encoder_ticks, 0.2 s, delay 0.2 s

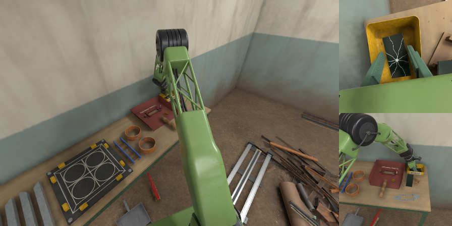R joints 6 52 86 -46 32 -90, 1030 -193 833, 25 -40 -88, -85 -53 0, 57. Torso joints 591. Base. Camera 20 166 1523, 73 -26 -64, -34 -94 0
2116,2642,3028,1525,2407,1021,57,591,0,0,2048

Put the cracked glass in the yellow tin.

2116,2629,3026,1542,2418,1001,65,591,0,0,2048
